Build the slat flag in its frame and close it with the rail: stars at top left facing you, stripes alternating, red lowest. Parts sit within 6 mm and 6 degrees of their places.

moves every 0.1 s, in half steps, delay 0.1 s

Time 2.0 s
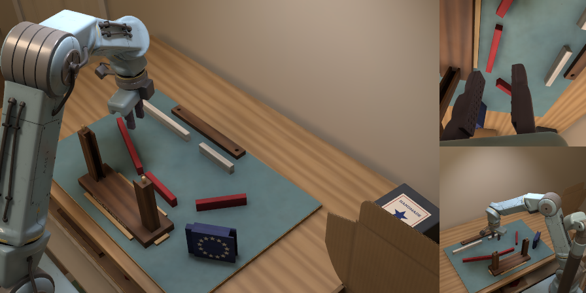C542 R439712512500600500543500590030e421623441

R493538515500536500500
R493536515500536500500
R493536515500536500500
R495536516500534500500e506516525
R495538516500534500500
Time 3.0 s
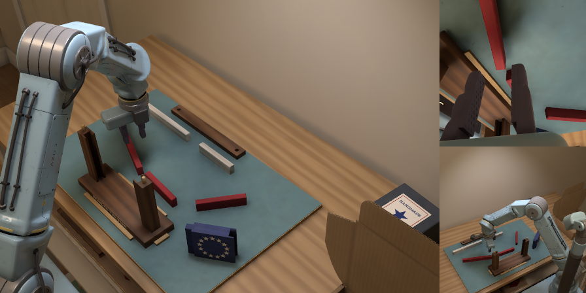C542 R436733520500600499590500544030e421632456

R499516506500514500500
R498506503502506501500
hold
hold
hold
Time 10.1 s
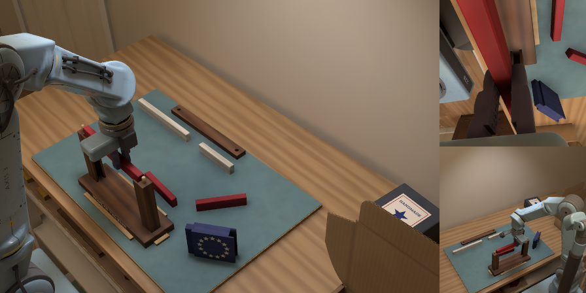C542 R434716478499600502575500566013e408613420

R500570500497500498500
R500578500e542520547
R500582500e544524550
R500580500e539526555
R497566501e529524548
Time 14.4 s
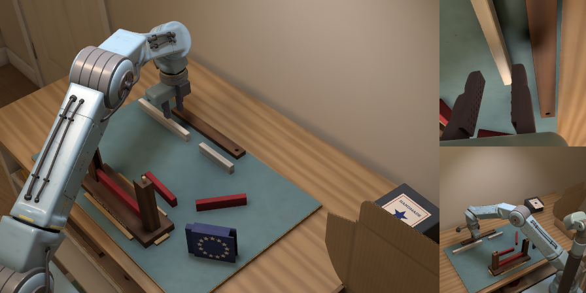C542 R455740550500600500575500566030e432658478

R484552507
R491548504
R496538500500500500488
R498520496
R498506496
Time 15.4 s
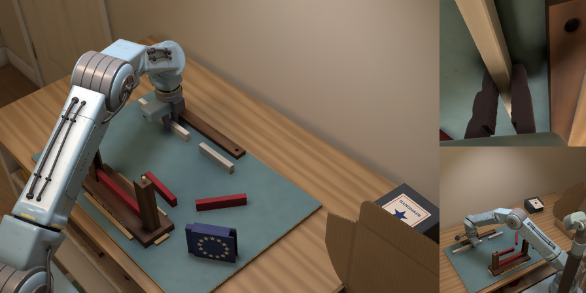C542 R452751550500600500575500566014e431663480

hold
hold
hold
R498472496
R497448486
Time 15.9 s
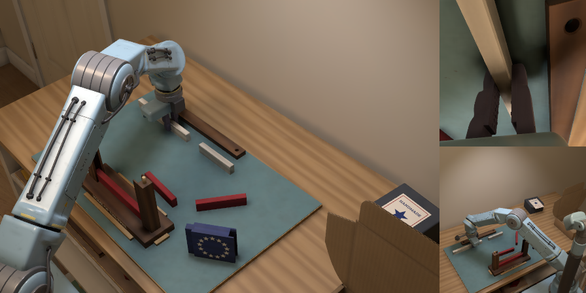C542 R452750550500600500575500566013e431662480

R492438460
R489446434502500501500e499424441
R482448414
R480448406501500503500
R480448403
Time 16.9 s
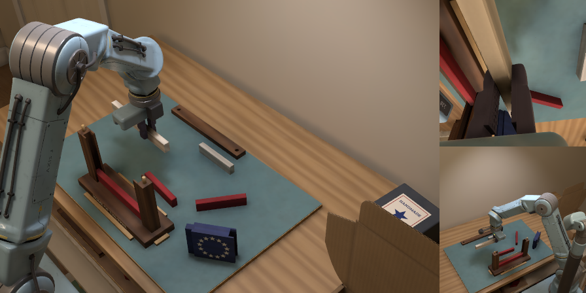C542 R444721508499600502575500566013e423626445

R480448406
R482450411501500503500
R484456422
R489468444
R494484471
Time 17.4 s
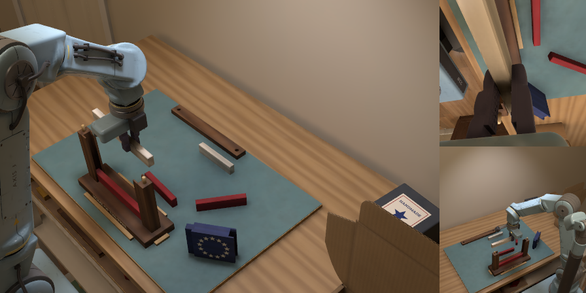C542 R439708485498600503575500566013e410614422

hold
hold
hold
R487504490
R478512479
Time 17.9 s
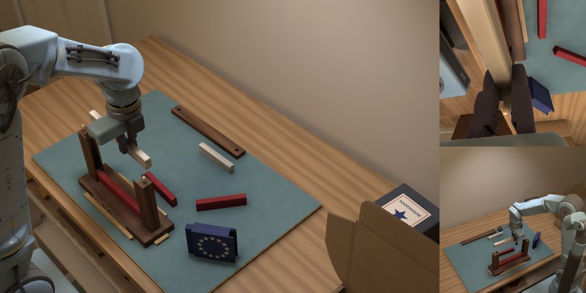C542 R437707481497600503575500566013e407613418

R478514479
R486514489
R494516494
R500516496
R502520497498500499500
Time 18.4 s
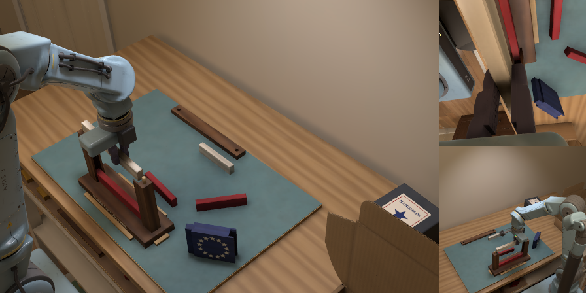C542 R434711478497600503575500566013e406613417

R501526498498500496500
R499542502498500496500
R499558502497500498500
R502574501
R500580500
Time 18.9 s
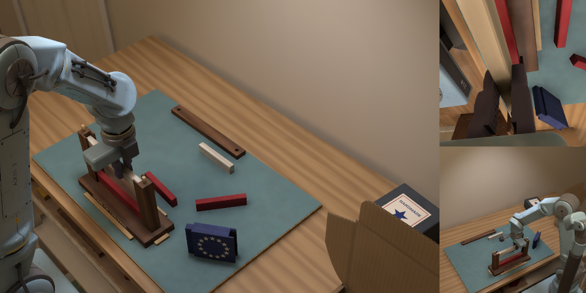C542 R434725478500600500575500566013e412615425

R500570500e538522545
R500552500e530518532
R501536498e518514525
R500524500e510508518
R498512499e506504509
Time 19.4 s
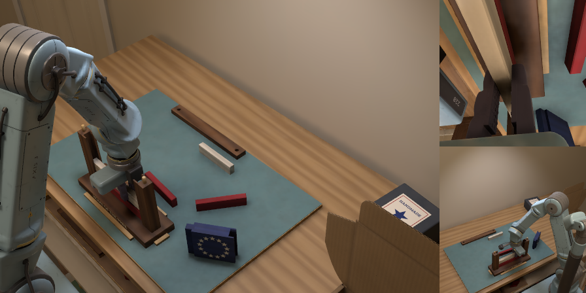C542 R434738478500600500575500566013e419620435

Re502500501
hold
R500500500500500500500
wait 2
R500500500500500500510
hold
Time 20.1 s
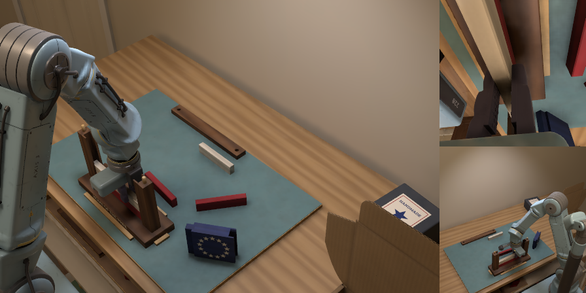C542 R434739478500600500575500566013e419620435

hold
hold
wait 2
R501476503
R502452504500500500518
R503436502500496500500
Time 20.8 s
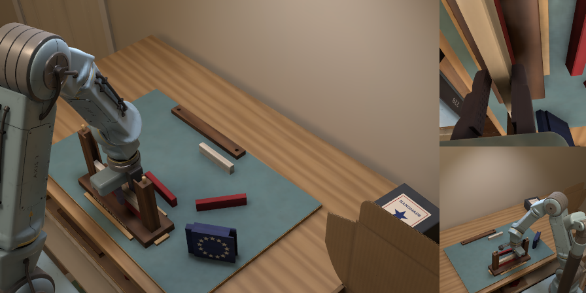C542 R434737478500600500575500566023e418619434

R503430502500490500500
R503418499500484500500
R505408496500480500500
R522418487500480500500
R541436476500480500500
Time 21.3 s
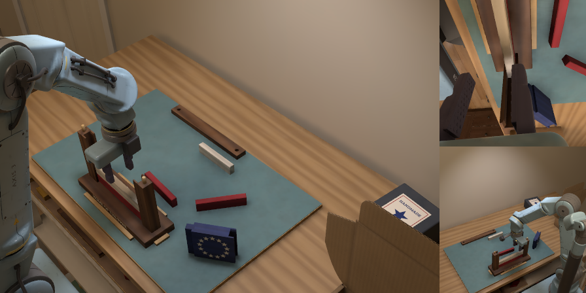C542 R435716478500600500568500574041e409613420

R564458460500478500500
R578478449500478500500
R584496446500478500500
R586512444498476499500
R584530446498476499500
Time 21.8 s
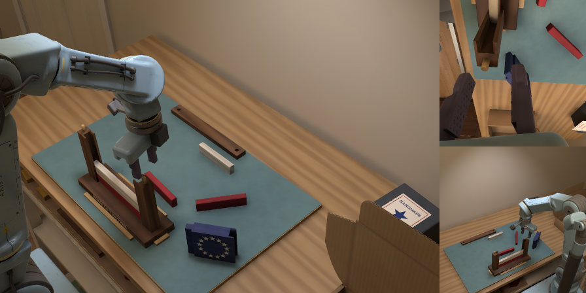C542 R452705467500600500551500586041e408612413

R578546449500478500500
R569560456501478498500
R556566462499478497500
R543560472498482499500
R529548483500488500500
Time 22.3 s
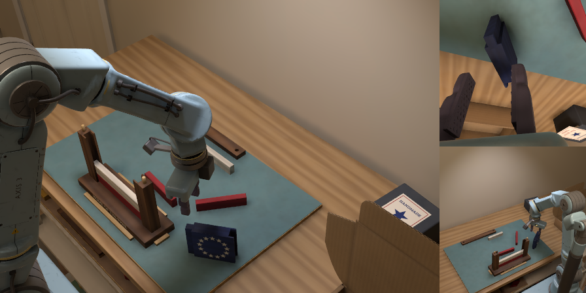C542 R472719454500600500531500595041e422616416

R515526491500494500500
hold
hold
hold
R503516495
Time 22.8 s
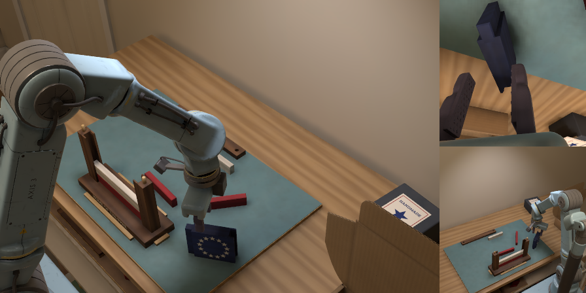C542 R476725451500600500526500597041e427618418

R505532491e523510500
R504542493e530512504
R500542496
R500536500
R501528498500500500488
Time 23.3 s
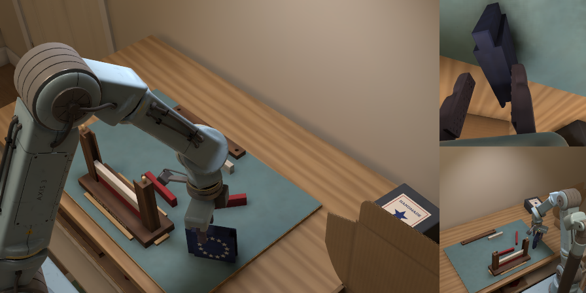C542 R477734450500600500526500597041e435621420

R499516497
R499504495
hold
hold
R500500500501500498471
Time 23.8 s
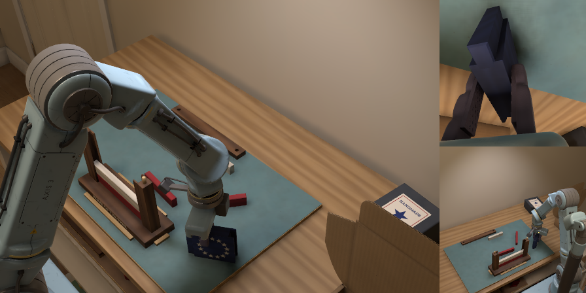C542 R477737449500600500526500597029e436622420

hold
R500500500500500500500
hold
hold
hold
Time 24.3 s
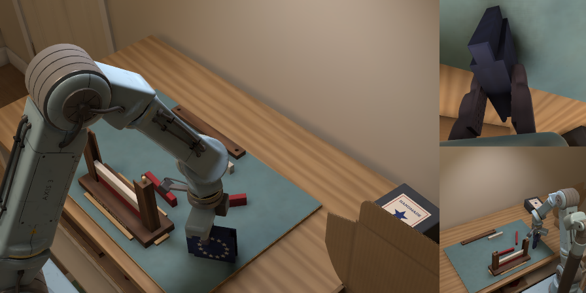C542 R477737449500600500526500597024e436622420

R500474504
R499450513500504500500
R494448536500508500500
R493456566500512500500
R489462587500516500500
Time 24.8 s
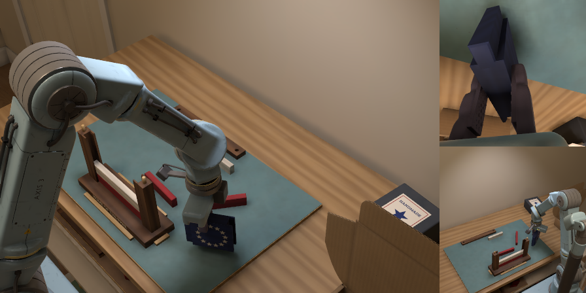C542 R477729453500600500529500596024e430619419

R487462595500518500500
R486464599500518500500
R483462597500518500500
R470458594502518501500
R457456586502518501500
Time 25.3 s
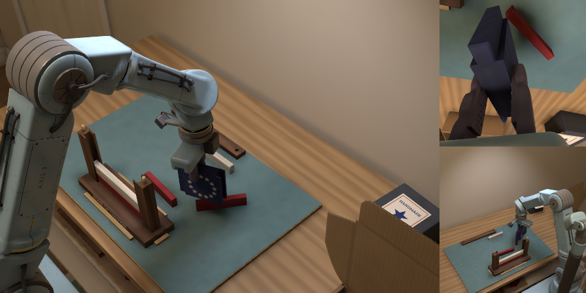C542 R473718478500600499544500590024e427621429

R440454571500518500500
R427454554500518500500
R412454537500518500500
R405456522500518500500
R403458506500518500500
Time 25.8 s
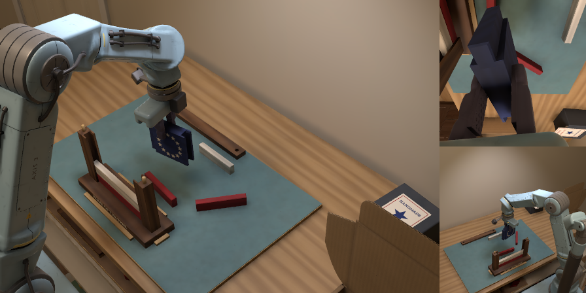C542 R455706496500600500559500581024e418619433

R401462498500518500500
R400464495500518500500
R406466492500516500500
R423470493502514501500
R442478495501510503500
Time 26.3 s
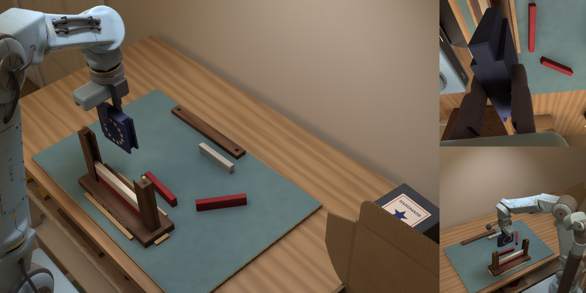C542 R426695496501600500573499568024e403613423

R469488500499506502500
R490498501
R500500500
hold
R502502501
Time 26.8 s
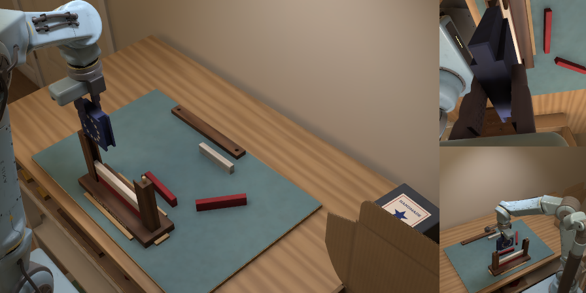C542 R420693496500600500576500565024e402613421

R502516501
R503528499
R501528498
R500526500
R499532502
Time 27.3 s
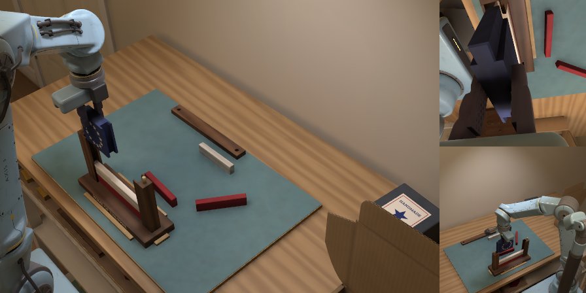C542 R421698496500600500576500565024e402613423

R499542502
R498556503
R496564502
R499558502
R500544500
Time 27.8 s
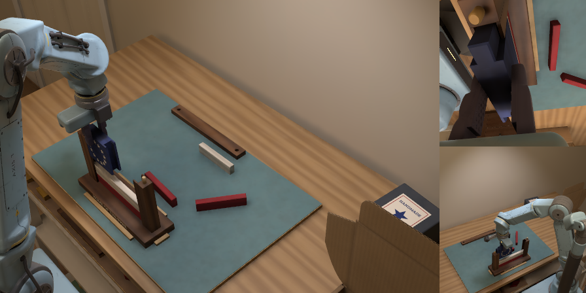C542 R420712496500600500576500566024e405615429

R500532500
R499522502
Re510504504
R500502500
hold
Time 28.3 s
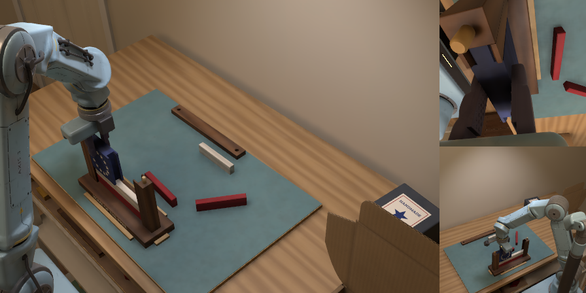C542 R420719497500600500575500566024e407617434

hold
R500500500500500500510
R500500500500500500509
hold
hold
hold
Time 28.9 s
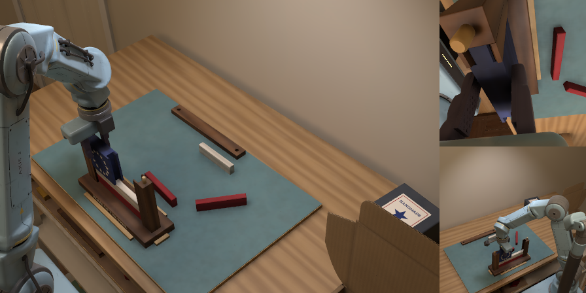C542 R420719496500600500576500566033e407617433

hold
R502478501
R507456504500498500497
R516452508502492501500
R532464513503486502500
R555482517504478505500
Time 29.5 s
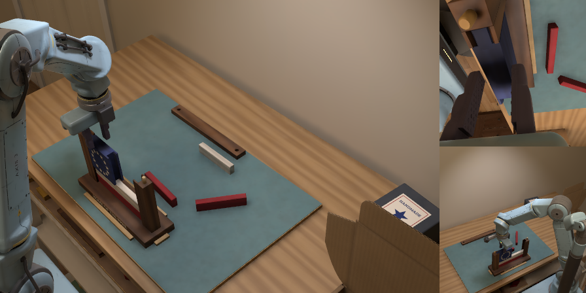C542 R423710498500600501573500569030e407616430

R575500523505470508500
R587510523506464509500
R588514517506462509500
R585524503506462509500
R580538488505464510500
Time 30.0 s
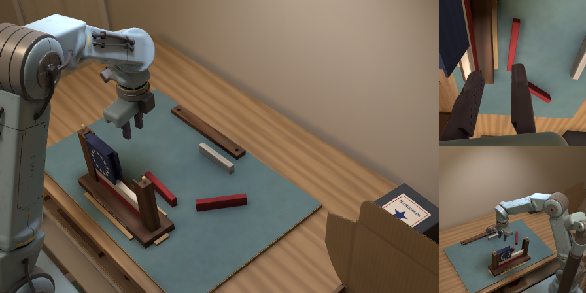C542 R442711502492600504552500586030e418620435

R575546473504464509500
R569550465504464509500
R558552458504464509500
R555556452504462509500
R550556449501462510500e568530488
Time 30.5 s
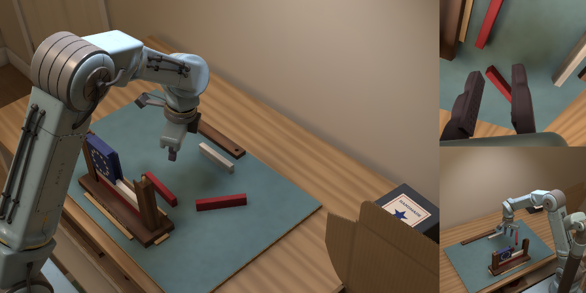C542 R461723495481598503520500598030e435627436

R547556449499466509500
R540546457500472507500
R527536467499478506500
R514518481500488504500
R506506494500496500500
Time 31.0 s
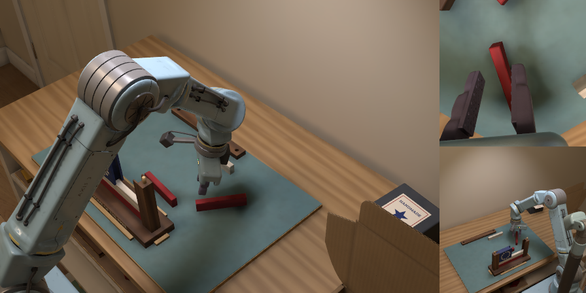C542 R473736483473596497490500600030e450634433

hold
hold
R507516497
R513532494
R510542495
